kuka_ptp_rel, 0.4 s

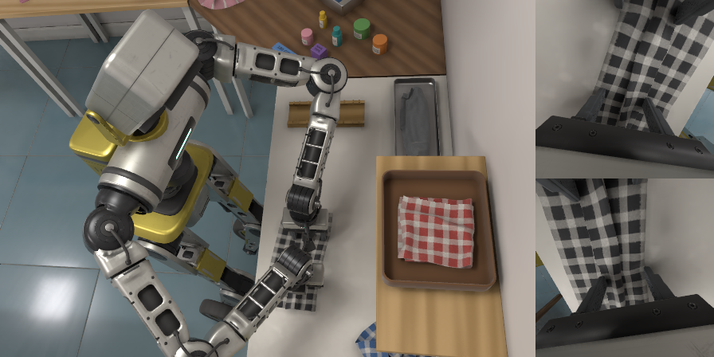R joints 58 36 -89 104 63 -78 -34, 366 -113 15, -3 4 -100, 97 25 -2, 65. L joints 71 18 -108 101 67 -69 14, 339 12 15, 0 -6 -100, -97 -24 2, 66. Torso joints 445. Base. Camera 592 -376 1222, -30 38 -88, 92 34 -17

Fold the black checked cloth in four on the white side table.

R: PTP_REL {A1 0.06, A2 -0.10, A3 0.20, A4 -0.61, A5 0.31, A6 0.26, A7 -0.64}
R: GRIP(68.3)
L: PTP_REL {A1 0.06, A2 0.04, A3 0.06, A4 -0.25, A5 -0.14, A6 0.01, A7 0.04}
L: GRIP(66.1)
